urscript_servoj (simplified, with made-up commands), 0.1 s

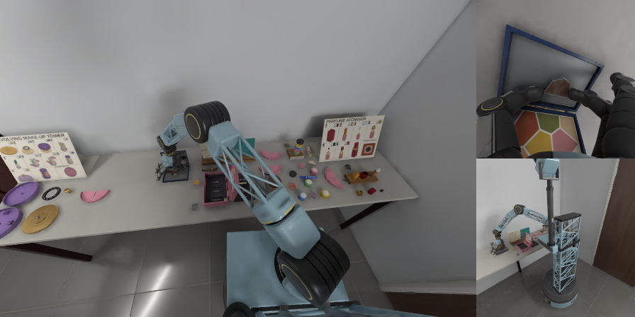R joints -35 64 13 72 -5 41 -68, 647 599 816, -5 15 -99, -37 92 16, 40, tips 0 -32 158, 30 106 170, 0 31 160, -30 106 170. Torso joints 557. Base. Camera 16 200 1703, 63 -3 -78, -5 -100 0
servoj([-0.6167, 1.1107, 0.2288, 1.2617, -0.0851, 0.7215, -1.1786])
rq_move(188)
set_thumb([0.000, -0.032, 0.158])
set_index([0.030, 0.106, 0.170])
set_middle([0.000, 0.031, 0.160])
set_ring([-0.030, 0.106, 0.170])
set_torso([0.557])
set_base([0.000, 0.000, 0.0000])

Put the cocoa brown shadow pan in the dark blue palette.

servoj([-0.6171, 1.1158, 0.2287, 1.2587, -0.0857, 0.7196, -1.1787])
rq_move(212)
set_thumb([0.000, -0.030, 0.157])
set_index([0.030, 0.105, 0.171])
set_middle([0.000, 0.027, 0.158])
set_ring([-0.030, 0.105, 0.171])
set_base([0.000, 0.000, -0.0001])
